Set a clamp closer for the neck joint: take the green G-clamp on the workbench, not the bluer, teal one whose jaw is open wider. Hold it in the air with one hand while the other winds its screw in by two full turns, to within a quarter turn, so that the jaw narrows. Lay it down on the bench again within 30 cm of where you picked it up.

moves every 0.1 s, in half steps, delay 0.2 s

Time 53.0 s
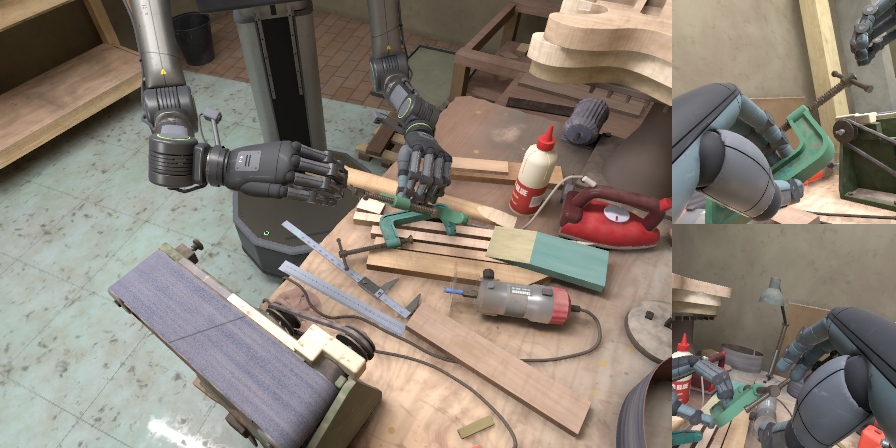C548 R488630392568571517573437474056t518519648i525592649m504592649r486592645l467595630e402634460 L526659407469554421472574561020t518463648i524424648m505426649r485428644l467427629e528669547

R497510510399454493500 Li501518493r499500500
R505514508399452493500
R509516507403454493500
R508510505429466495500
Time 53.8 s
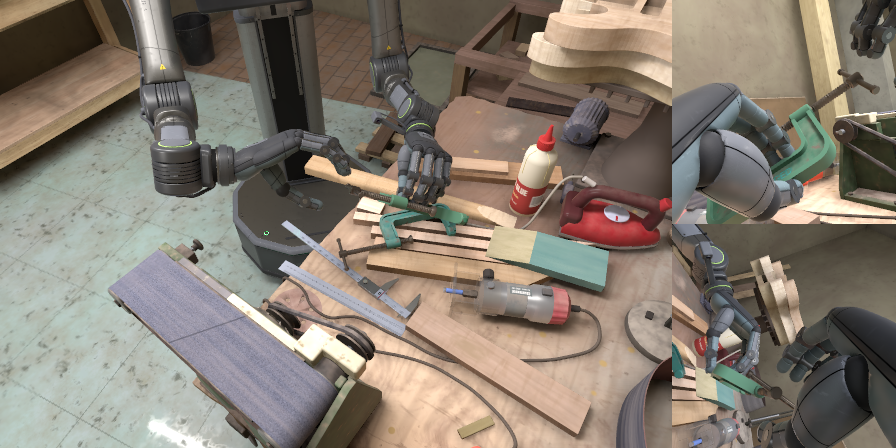C548 R489633392574565480560451564056t518519648i525592649m504592649r486592645l467595630e405630456 L526659407469554421472574561020t517463648i525425648m505426649r484426645l467427629e528669547

hold
R525504510512510501500t500504500i500497501m500496500r500496500l500497500 Li499516494m500506497r501502500
R549510516522518502500t500505500i500496501m500495500r500495500l500496500
R559520516522518502500t500505500i500495500m500495500r499495500l500496500
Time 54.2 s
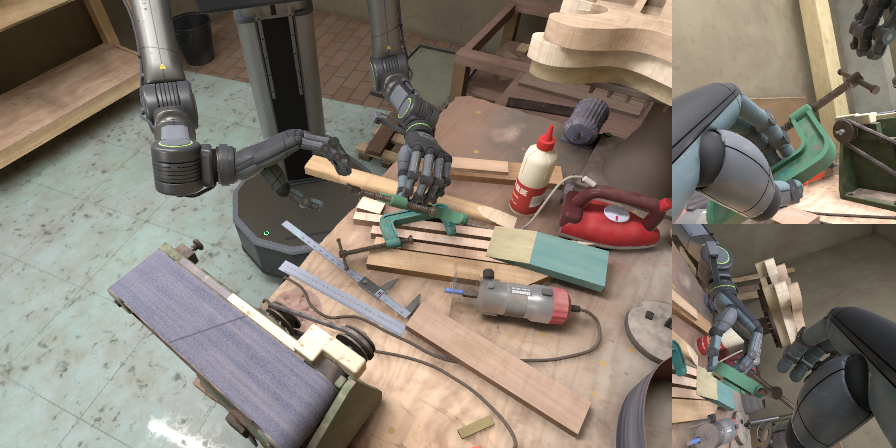C548 R490633392573565480560451563054t518520648i525592649m505591649r486591645l467595630e405630456 L526659407469554421472574561020t517463648i525425648m505426649r484426645l467427629e528669547

R553526506t500505500i500494500m500495500r499494500l500496500 Lr500503499
R536526501t500505500i500494500m500495500r500494500l500496500
R522520498t500505500i500494500m500495500r500494500l500495500
R512512499t500505500i500494500m500495500r500494500l500495500
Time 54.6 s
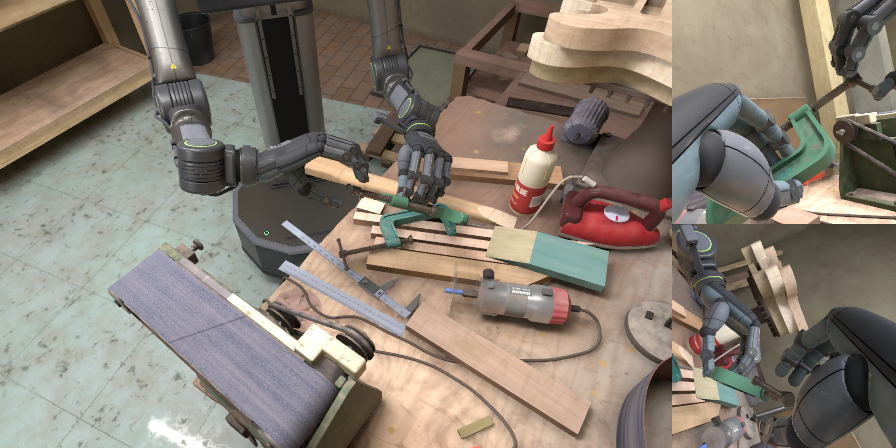C548 R499637393571568481565446553040t518526648i525585650m505584649r485583645l467589630e411631459 L526659407469554421472574561020t517463648i525425648m505426648r484427645l467427629e528669547

Rt500505500i500494500m500495500r500494500l500495500
Rt500505500i500494500m500495500r500494500l500495500
Rt500505500i500494500m500495500r500494500l500495500
Rt500506500i500494500m500495500r500494500l500495500
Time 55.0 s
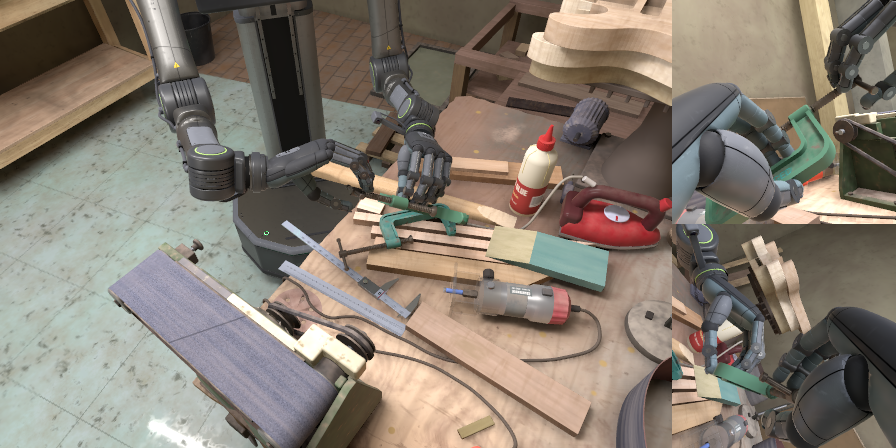C548 R501639393571568481566446553028t518532648i525577650m505578649r485576645l467583630e413631459 L526659407469554422472574561020t517463648i525425648m505426648r484427645l467427629e528669547

R498496502502500500500t500505500i500494500m500500499r500494500l500495500
R498496504514506501500t500506500i500494500m500502500r500494500l500495500
R500494504530514502500t500506500i500493500m500502500r500494500l500494500
R500492504556526502500t500506499i500493499r500494499l500494500
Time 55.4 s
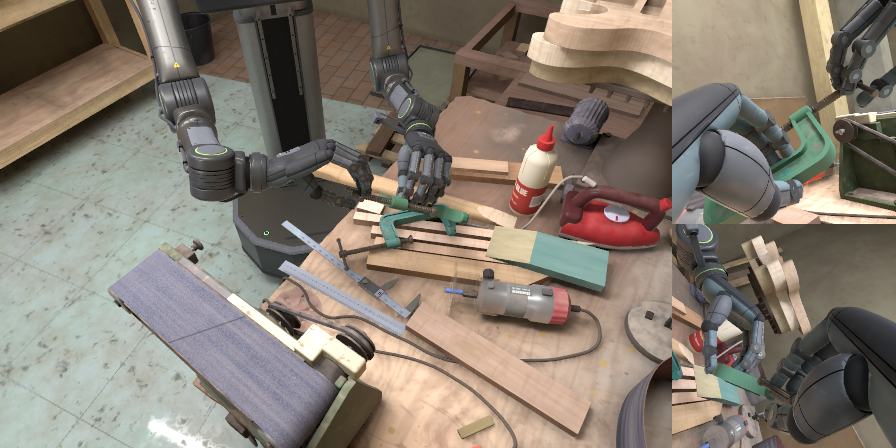C548 R501639393571568482566445551017t518539648i525570650m505577649r485568645l467576630e413631459 L526659407469554422472574562020t517463648i525424648m505426648r484427645l467427629e528669547

R502488504576536502500t500506500i500493500r500495499l500494500
R502488502590544501500t500505500i500496500l500499500
R502486500594546503500t501508497i500495498m500496499r501500500l500499500
R502486500594546501500t502521492i499488495m500491498r501497499l500498499
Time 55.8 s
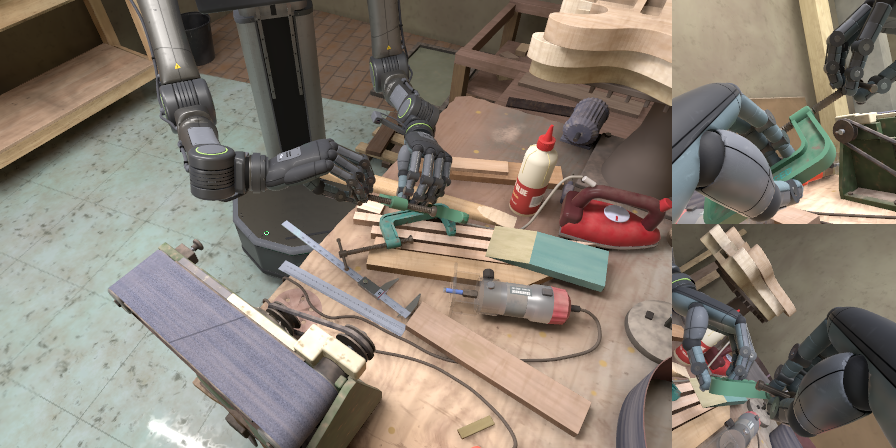C548 R501638394568574497573434516007t518546648i525563650m505577649r485563645l467570630e412633461 L526659407469554422473574562020t517463648i525425648m505426648r484427645l467427629e528669547

R504486498594546501500t504531486i499485493m501489497r501496498
R502488496592546501500t504531486i498486493 Lt503469489m500506498r501503499
R502490496592546503500t504532485i498486493r500498499
R500492494590544503500t504531487i497485493m500491497
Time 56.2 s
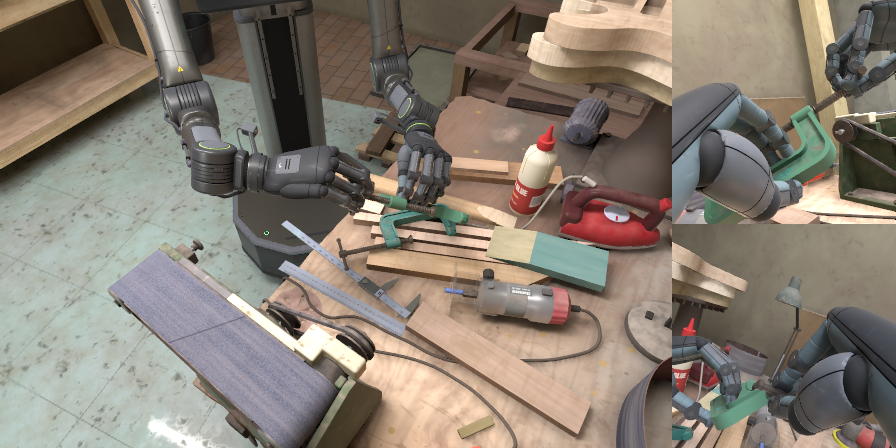C548 R502637394569570519571440462000t518548647i526558649m505573649r486560644l467568629e413636465 L525659407469554422473574562020t517463648i525425648m505425648r484426645l467427629e528669547

R500492494590544503500t503527488m500490496
R499494492590544503500t503526488r500498499
R499494492590544503500t505527487i503480492
R499496492590544503500
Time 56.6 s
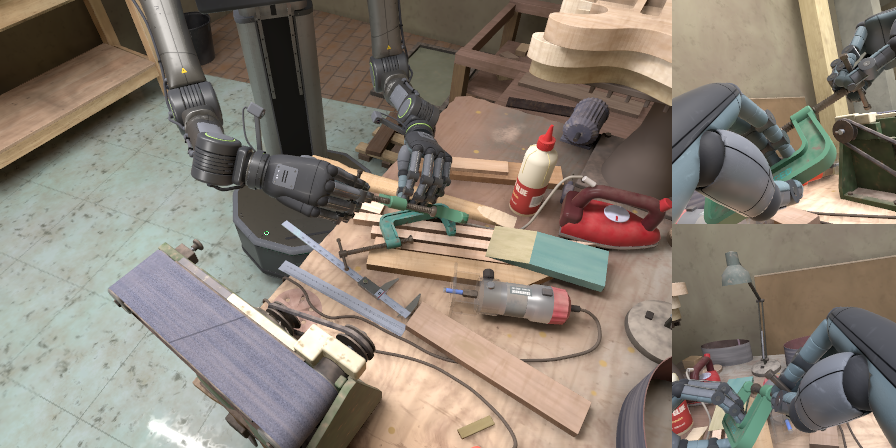C548 R503635393574557534557472423000t516551646i520562650m504573649r485560644l467568629e414639467 L526659407469554422473574562020t517463648i525425648m505425649r485426645l467427629e528669547

R497498492592544503500
R497498492594544503500i493485493
R495500492594544503500
R495500492596546503500
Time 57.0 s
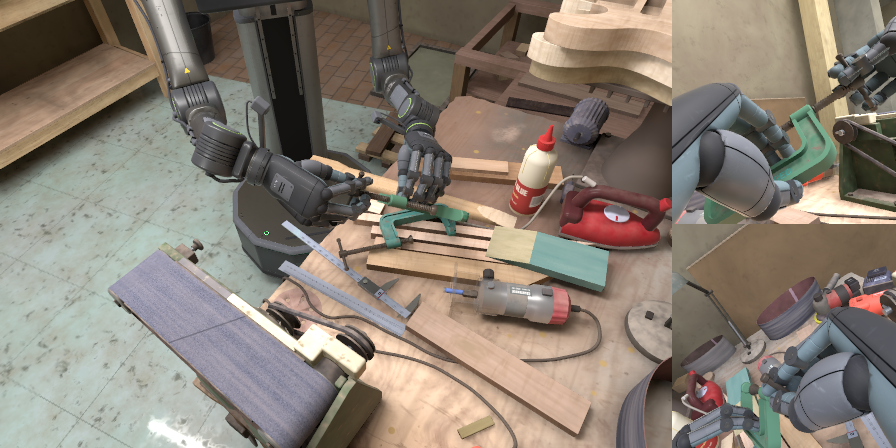C548 R504635392583539540535518408000t518551646i529558649m505573649r485560643l467568629e415639468 L526658407469554421473574561020t517463648i525425648m505426649r485426645l467427629e528669547

R495502492598546503500i499483493 Lt504469488
R496502494580538502500
R496500498552522502500
Ri503482492r500499500
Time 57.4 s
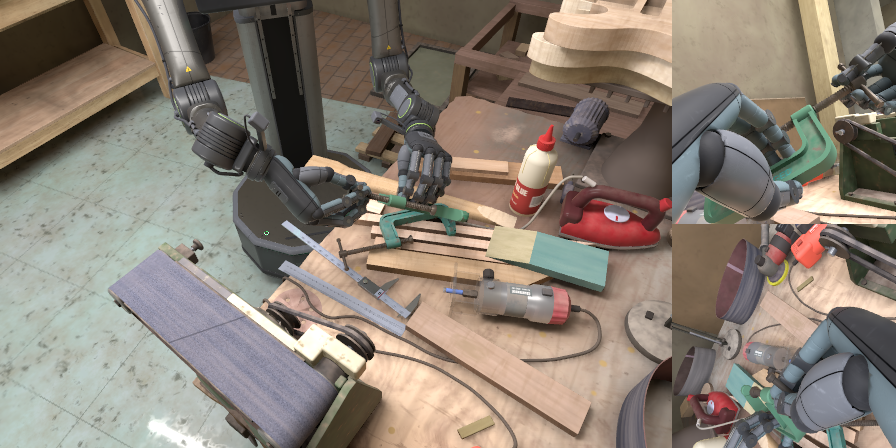C548 R504634390592520533513564424000t512552646i520561649m504574649r485560643l467568629e416637467 L526659407469554421473574561020t516463648i525425648m505426649r485426645l467427629e528669547

Ri503481492
hold
Rt508526488i501483493 Lt505469489
Ri494486494r501498499
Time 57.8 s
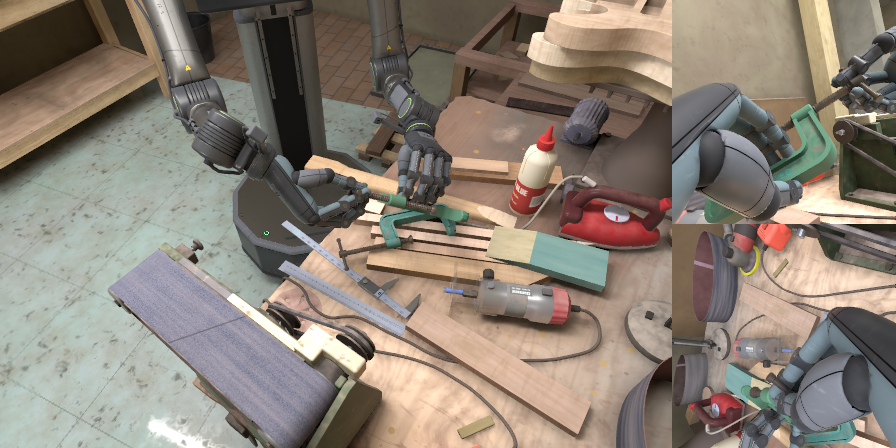C548 R504635390594518531509572431000t516552646i529558649m505573649r485559644l467568629e417636466 L526658407469554421473574561020t517463648i525425648m505425649r485426645l467427629e528669547

Ri494487494
Ri497485493m501489496
Rt504520491i498488495m501492497r500499500
R494496500500500498500t502507498i500496499m500497499r499500500
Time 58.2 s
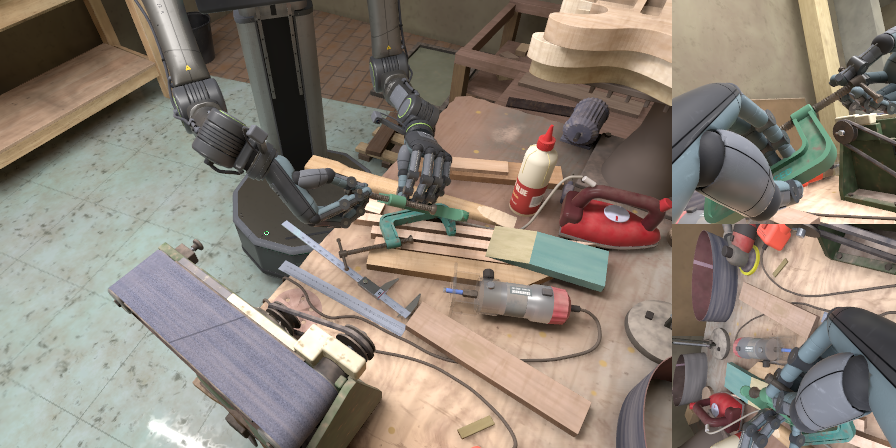C548 R504635390594518531509572431000t514552646i525559649m504574649r486559643l467568629e417636466 L526658407469554421473574561020t517463648i525425648m505425649r485426645l467427629e528669547

R492496501t501500500i501501500m499500500r500501500 Lt506469488i499516495
R490496499t500499500m500501500l500501500
R490496499i500500499r500501500l500502500
R490496499t501502499i501505501m500502500r500501500
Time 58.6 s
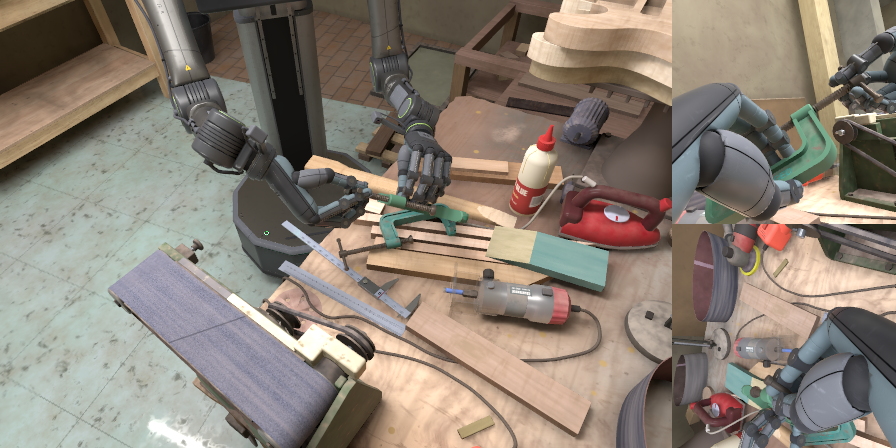C548 R504635390594517531509572431001t514548647i526560650m504574649r486560644l467568629e416636466 L525659407469554421473574561020t517463648i525425648m505425649r485426645l467427629e528669547

R488496499t501500499i501506501m500503500r500503500l500504500
R484496497t502494500i500511500m500507500r500504498l500507500
R480496495t503487500i500514496m500509500r499520502l500510500
R469494492t503483500i498516496m500511500r500516500l500511501
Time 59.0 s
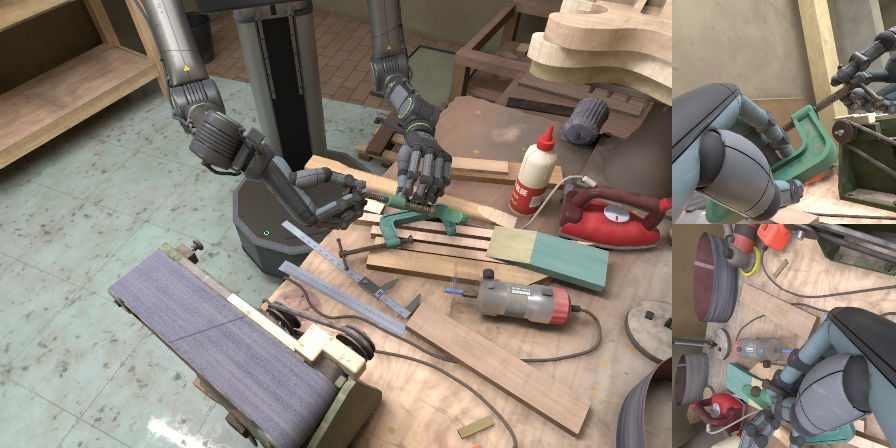C548 R502634389594517531510572431007t515546647i527564651m505578649r485565644l467573629e415636466 L525659407469554422473574561020t518463648i525425649m505425649r485426645l467427629e528669547

R461490493t502484501i499518500m500511500r501518500l500511501 L499494508
R444474498t501488501i499514502m500511500r501511499l500511500 L504496530500496500500
R430458507t500490501i500512502m500511500r500510500l500511500 L510500559504494498500t501470489i500519493m500505498
R423438522t500492500r499507501 L523504599506490498500
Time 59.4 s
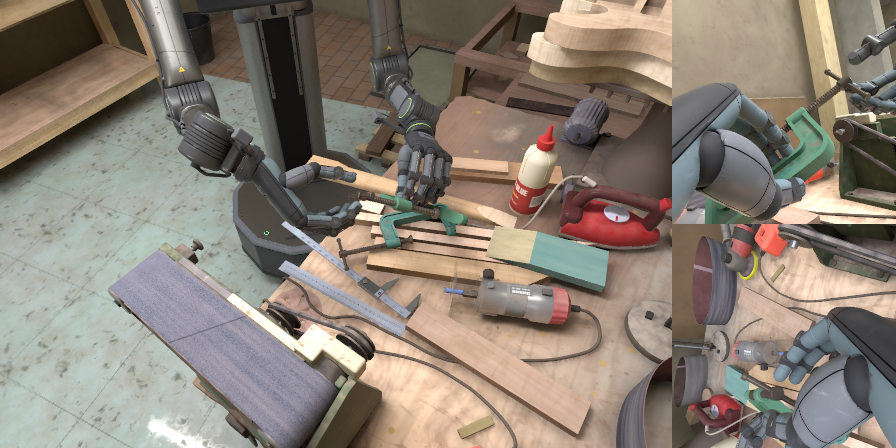C548 R497633387594517530509572431044t518527648i525585649m504592649r486586644l467587630e411636464 L526659408469554422472574562020t520462648i525423649m505426649r485428644l467427629e528669548

R424426530t500495500i500504500m500503500 L535504628508486497500
R434422535 L549506645508484497500
R446426536m500498500 L555504648510482497500
R460438529m500497500 L561506648510482499500t500470488i499518493
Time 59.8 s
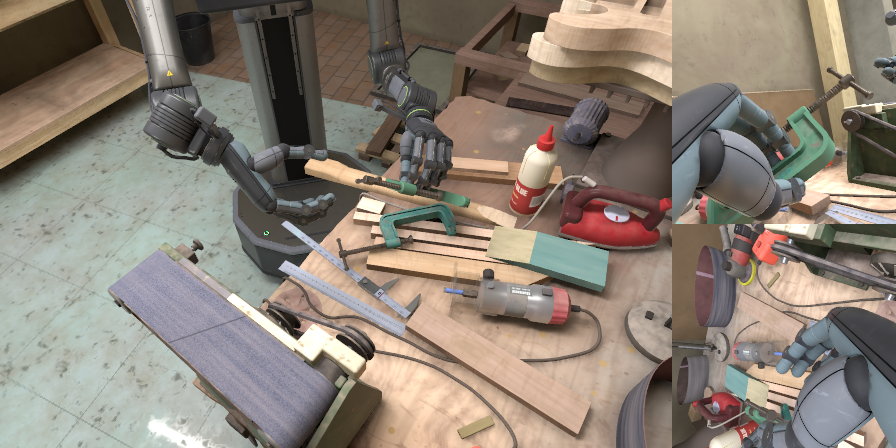C548 R485623391594517530509572431058t518519648i525592649m504599649r485593645l467595630e403638463 L531661426476558422469571563020t520462648i525424649m505426649r485428644l467427629e528670566

R472452522m500497500 L567504646512480499500
R483470513m500497500 L571504643512478499500
Rm500497500 L574504641512476501500
Rm500497500 L576506639514474501500
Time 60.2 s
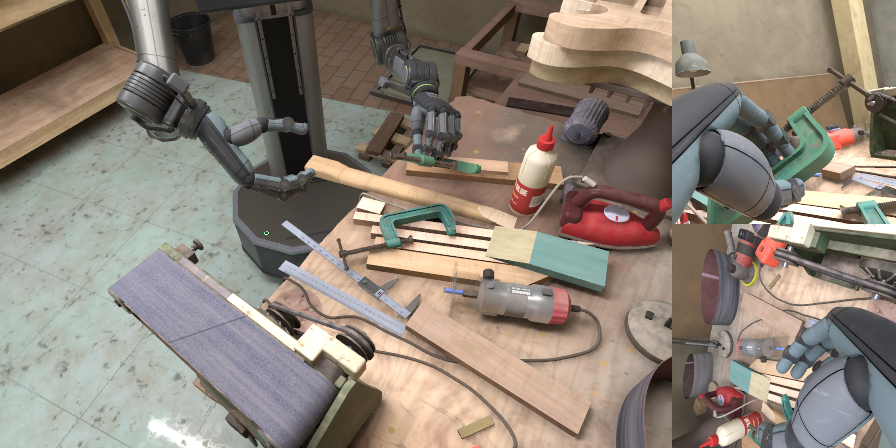C548 R480615395594517530509572431057t518519648i525592649m505596649r485593645l467595630e398637462 L543663450484564425462566564020t520462648i525423649m504426649r485428645l467427629e532666589

L580506639514474501500
L582506636516472501500
Rm500499500 L584508634516470501500t499470489
L588510632518466503500
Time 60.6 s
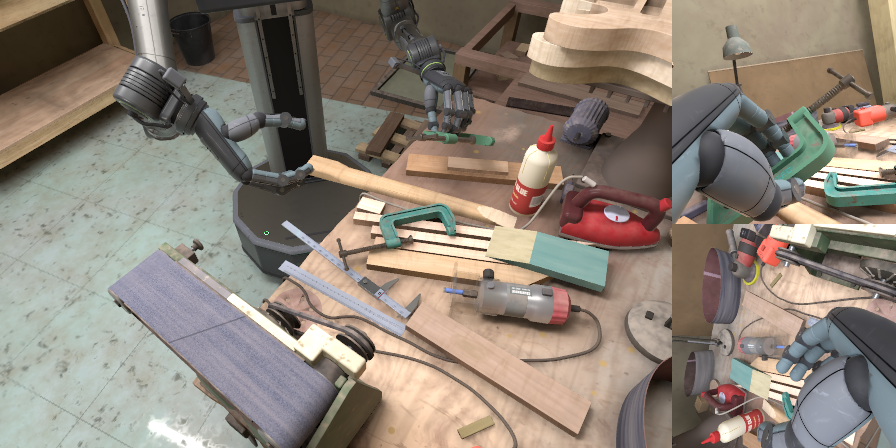C548 R480614395594517531509572431056t518519648i525592649m505593649r485593645l467595630e398637461 L556665472493570429452560564020t520462648i525423649m504426649r485428645l467427629e542656612

R496498502 L590512628520464503500
L591516626522460504500
L593520622525458506500
L595526613529454508500
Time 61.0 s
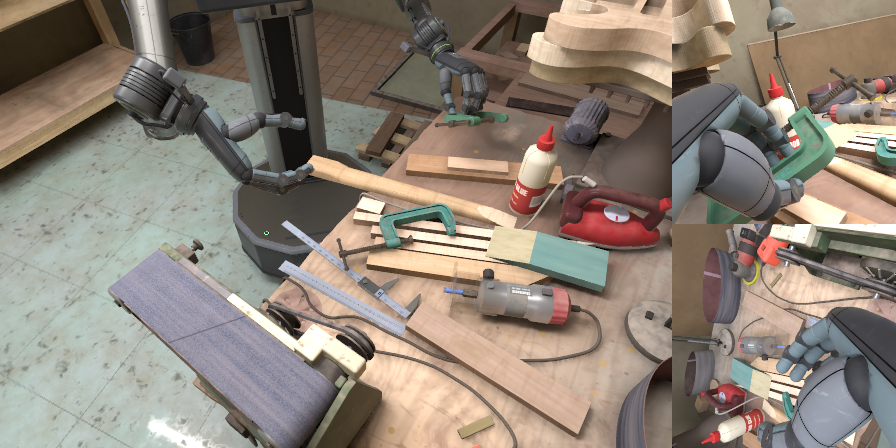C548 R480614395594517531510572431055t518519648i525592649m505592649r485593645l467595630e398637461 L571668493503578438438551560020t519462648i525423649m504425649r485427645l467427629e553641629

L592532602531450508500
L584538584535448509500
L573546569535448509500
L561556546537450511500
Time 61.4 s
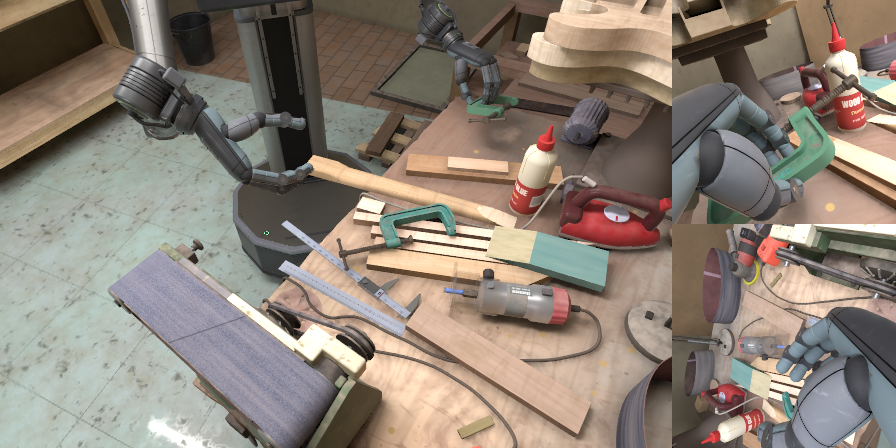C548 R480614395594517531509572431055t518519648i525592649m505592649r485593645l467595630e398637461 L587674511512588454421537549020t518462648i525423649m504425649r485427645l467427629e562630635

L550564528537452511500
L535568509533458512500
L520566499529464510500
L508556493521474509500
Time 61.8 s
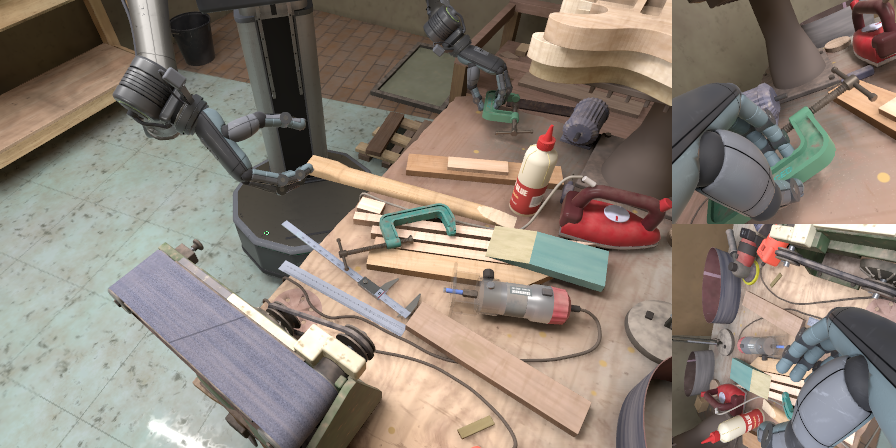C548 R480614395594517531509572431055t518519648i525592649m505592649r485593645l467595630e398637461 L596685517515596475408522532020t518462648i525423649m504425649r485426645l467427629e566636626

L501546492514484505500
L500534494508492501500
L498526494506494500500
L498518498
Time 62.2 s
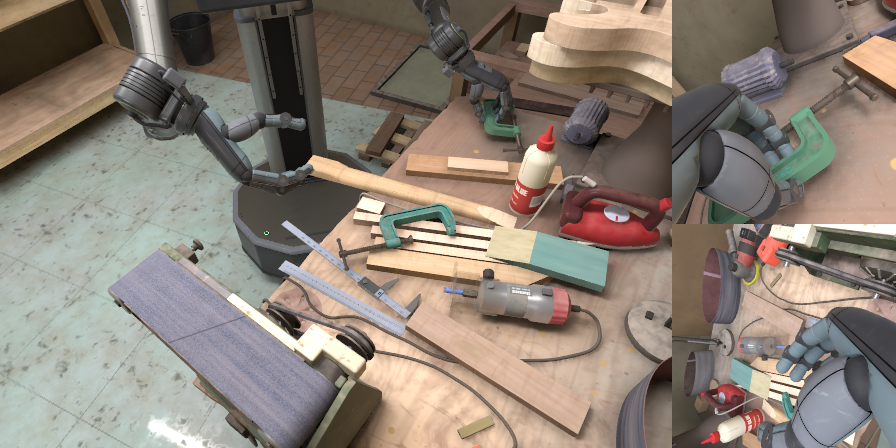C548 R480614395594517531509572431055t518519648i525592649m505592649r485593645l467595630e398637461 L597694516512598486404515523020t518462648i525423649m504425649r485426645l467427629e562644617

L498512498
hold
L498500500
L498498500500500500500
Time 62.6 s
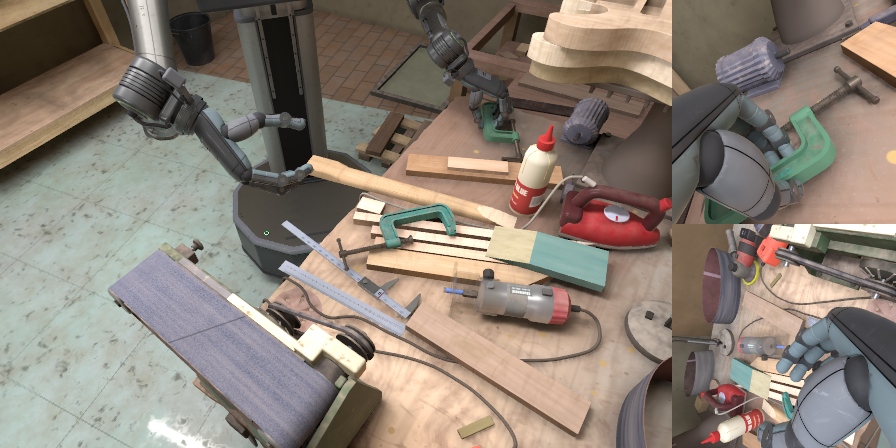C548 R479614395594517531509572431055t518519648i525592649m505592649r485593645l467595630e398637461 L597697516513598488403515521020t517462648i525424649m504425649r485426645l467427629e559647615

hold
hold
hold
hold
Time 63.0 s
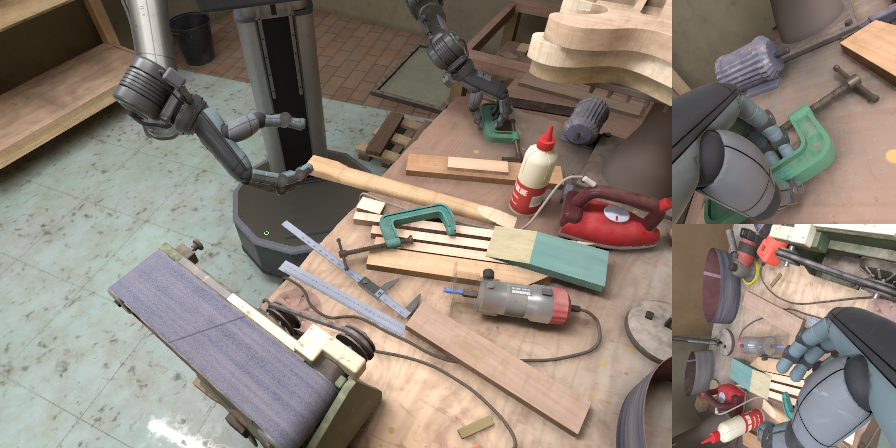C548 R479614395594517531509572431055t518519648i525592649m505592649r485593645l467595630e398637461 L597698516513599488403515521020t517462648i525424648m504425649r485426645l467427629e559647615

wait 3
L498496502500500500500t500485496i500509498m500503499r500502499
L498494502t501500500i500501500m500501500r500501500
L498492502t500501500i500499500m500499500r500499500l500499500
L498488502
L498480502i500499500m500499500r500498500l500498500
L498472502t500500499i500499500m500498500r500498500l500498500
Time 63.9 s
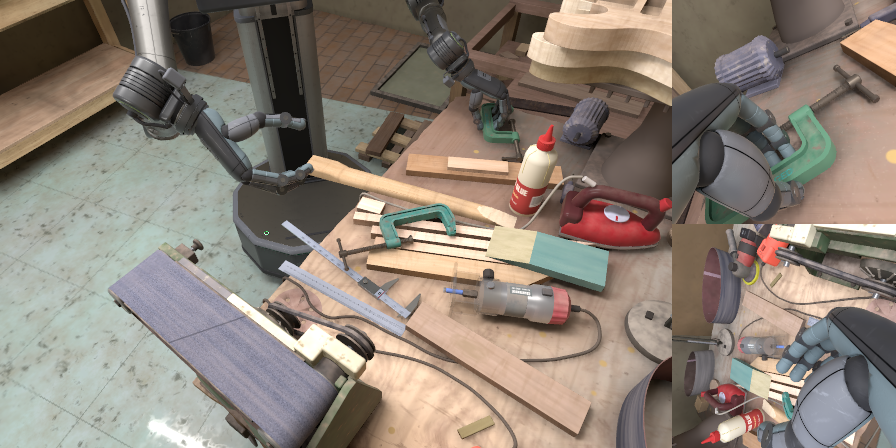C548 R479614395594517531509572431055t518519648i525592649m505592649r485593645l467595630e398637461 L597697516512599488403515521024t518465649i525423649m504424649r485426645l467427629e560647615

L494456504502504502500t500504500i500495500m500495500r500495500l500495500
L489444509502508504500t500511499i500491500m500492500r500491500l500489500
L477432516505520510500t500512500i500488500m500490500r500489500l500487501
L464430525507530516500t500511500i500488501m500489500r500488500l500487500
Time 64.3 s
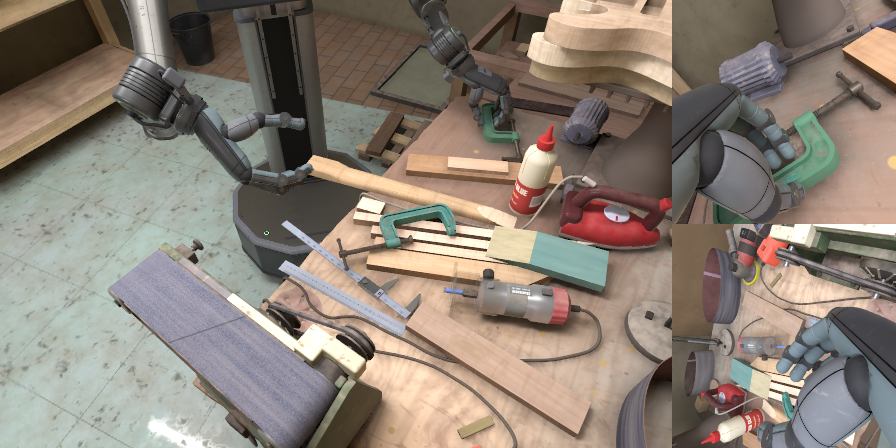C548 R479614395594517531509572431055t518519648i525592649m505592649r485593645l467595630e398637461 L597693516512599489404514522029t517467648i525419649m504420649r485422645l467422629e564644616

L454438529509538519500t500510500i500488500m500489500r500489500l500488500
L448450534510540521500t500510500i500489500m500490500r500490500l500489500
L448462534510542521500i500494500l500492500
L446470534510542521500i500498500
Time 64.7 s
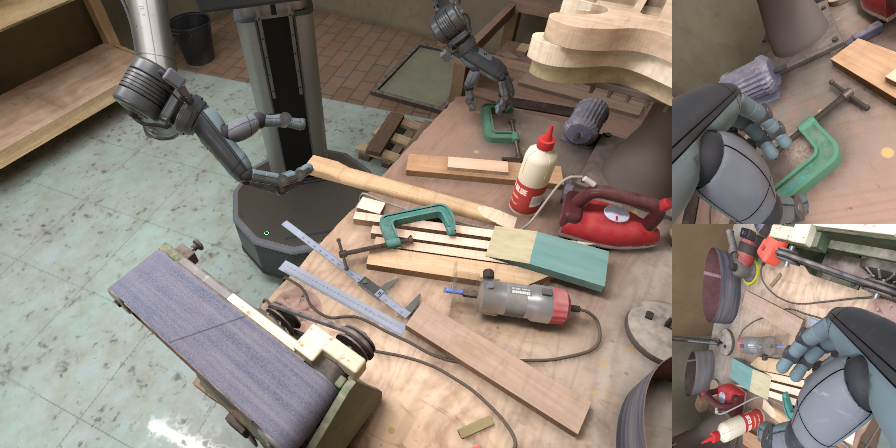C548 R480614395594517531510572431055t518519648i525592649m505592649r485593645l467595630e398637461 L591682520503600491408506538058t517481648i525403649m504406649r485407645l467405630e578629622

L446476534510542523500i500501500
L446480534510542523500i500502500
L446482534510540523500i500503500
L448486532510540523500
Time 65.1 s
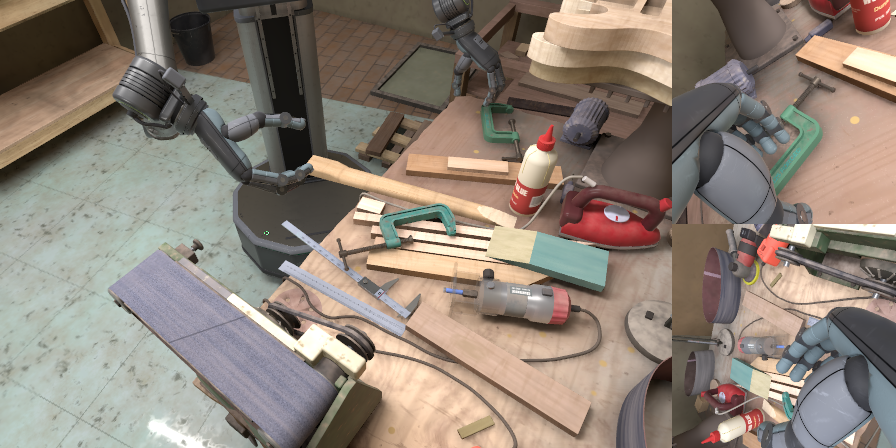C548 R479614395594517531510572431055t518519648i525592649m505592649r485593645l467595630e398637461 L582678525490599498419493558068t517487648i525400649m504402649r485402645l467399630e589612627

L454488527507534520500
L463492521505528516500
L477494514503518510500
hold
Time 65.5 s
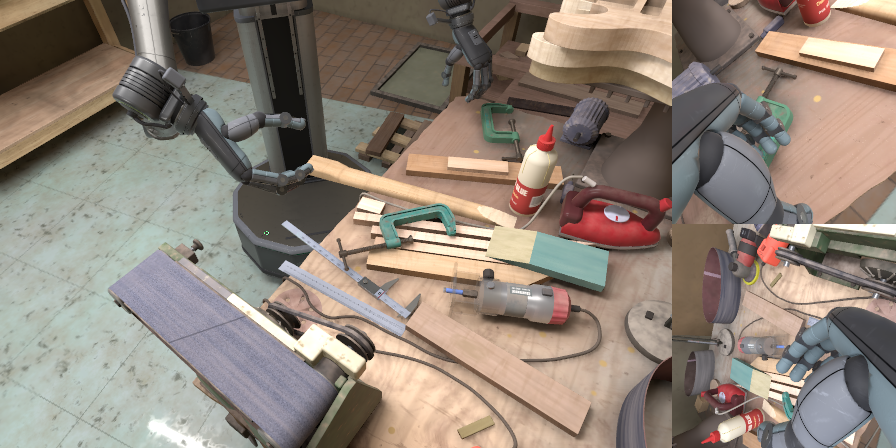C548 R479614395594517531509572431055t518519648i525592649m505592649r485593645l467595630e398637461 L574676531479598506434481573067t517487648i525402649m504402649r485402645l467399630e596599627

hold
hold
L498498502
hold
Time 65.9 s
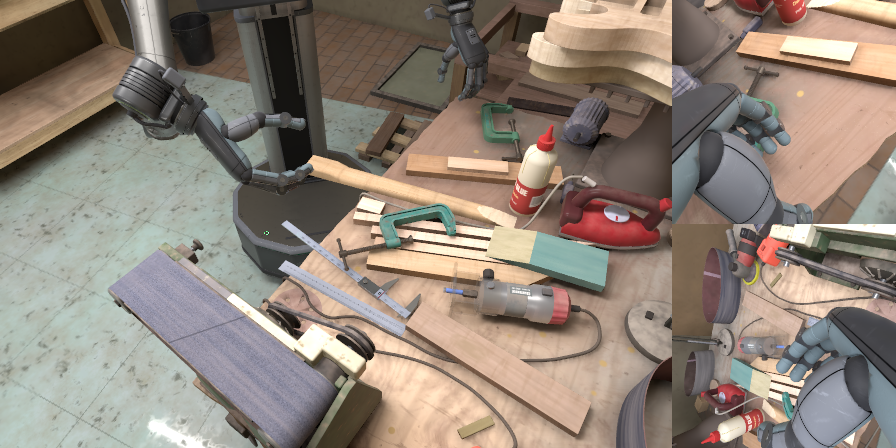C548 R479614395594517531509572431055t518519648i525592649m505592649r485593645l467595630e398637461 L572675532476597508440479577067t517487648i525402649m504402649r485402645l467399630e598596627

hold
hold
hold
hold
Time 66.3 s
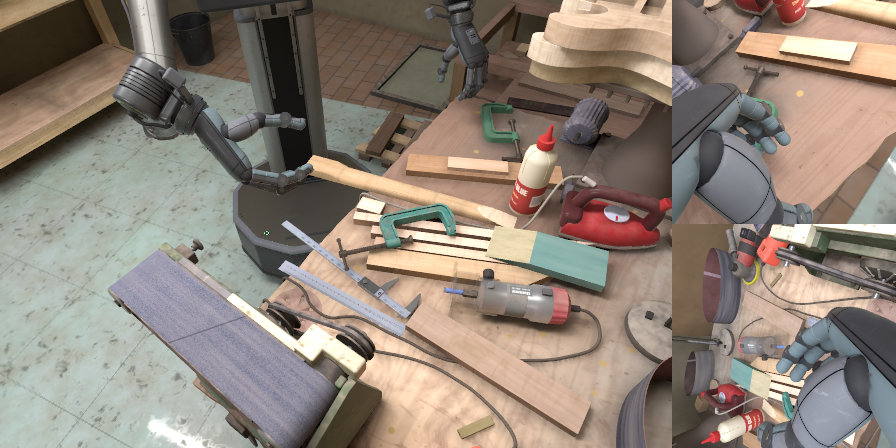C548 R479614395594517531509572431055t518519648i525592649m505592649r485593645l467595630e398637461 L572675532476597508440479577067t517487648i525402649m504402649r485402645l467399630e598596627

hold
hold
hold
hold
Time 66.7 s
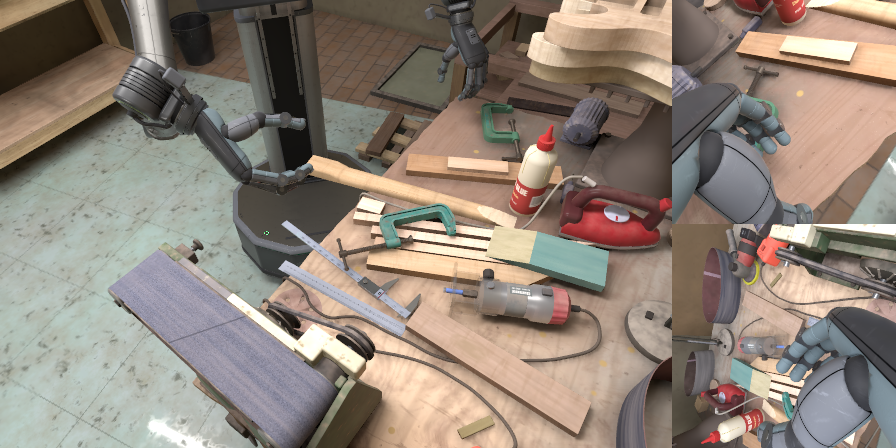C548 R479614395594517531509572431055t518519648i525592649m505592649r485593645l467595630e398637461 L572675532476597508440479577067t517487648i525402649m504402649r485402645l467399630e598596627

done
